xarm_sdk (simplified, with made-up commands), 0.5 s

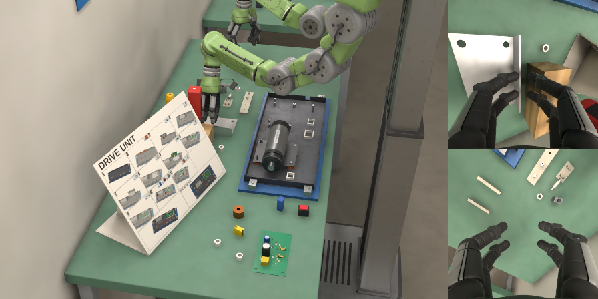R 473 -344 168, 0 1 -100, 79 61 1, 51, tips 19 -34 147, 18 33 146, -18 33 146, -18 -33 146. L 526 41 66, 0 39 -92, 1 92 39, 13, tips 18 15 147, 18 -15 146, -18 -15 147, -18 15 146. Base. Camera 106 1711 1246, 17 -78 -61, -98 -20 -2
right.set_servo_cartesian([472.8, -344.2, 167.9, 179.7, -0.2, 127.4])
right.set_gripper_position(343)
right.move_thumb(18.8, -33.7, 146.7)
right.move_index(18.4, 33.2, 146.0)
right.move_middle(-18.4, 33.2, 146.2)
right.move_ring(-18.4, -33.0, 146.5)
left.set_servo_cartesian([526.4, 40.5, 66.2, 157.0, -0.1, 179.4])
left.set_gripper_position(91)
left.move_thumb(18.3, 14.7, 146.6)
left.move_index(18.4, -14.8, 146.4)
left.move_middle(-18.4, -15.2, 146.6)
left.move_ring(-18.4, 14.9, 146.4)
base.move(0.0, 0.0, 0.0)

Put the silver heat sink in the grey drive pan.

right.set_servo_cartesian([473.3, -342.4, 167.9, 179.7, -0.2, 127.4])
right.set_gripper_position(344)
right.move_thumb(18.8, -33.9, 146.7)
right.move_index(18.4, 33.3, 146.0)
right.move_middle(-18.4, 33.8, 146.2)
right.move_ring(-18.4, -33.9, 146.5)
left.set_servo_cartesian([525.9, 42.4, 65.5, 157.0, -0.1, 179.4])
left.set_gripper_position(96)
left.move_thumb(18.3, 14.9, 146.6)
left.move_index(18.4, -15.5, 147.0)
left.move_middle(-18.4, -14.5, 146.8)
left.move_ring(-18.4, 15.3, 146.7)
base.move(-0.1, -0.1, 0.0)
